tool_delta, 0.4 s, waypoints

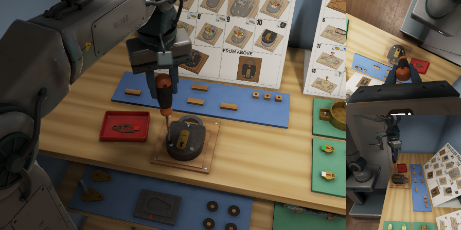R -47 514 522, 0 100 -1, -97 0 -26, 31. Camera 1584, -4 75 66, 100 6 0

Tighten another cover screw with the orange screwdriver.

R505507499500500386491
